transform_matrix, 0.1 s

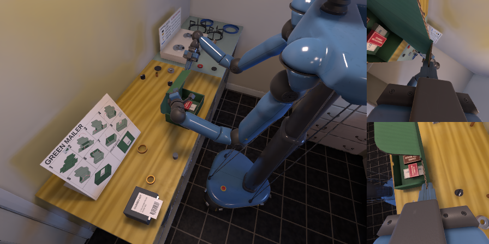R 604 -182 203, 5 64 -77, 100 -6 2, 2. L 556 96 269, 45 -87 -20, 40 -1 92, 2. Base. Camera 224 821 1003, 22 -58 -79, -92 -39 3
right matrix: 0.031 0.998 0.050 0.604 0.770 -0.056 0.635 -0.182 0.637 0.019 -0.771 0.203; gripper: 0.002
left matrix: 0.800 0.401 0.446 0.556 0.489 -0.005 -0.872 0.096 -0.348 0.916 -0.201 0.269; gripper: 0.002
base: 0.000 0.000 0.000

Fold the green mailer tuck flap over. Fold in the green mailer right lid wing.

right matrix: 0.038 0.998 0.044 0.604 0.768 -0.057 0.638 -0.181 0.639 0.010 -0.769 0.202; gripper: 0.000
left matrix: 0.860 0.170 0.482 0.553 0.489 -0.002 -0.872 0.095 -0.147 0.985 -0.085 0.256; gripper: 0.000
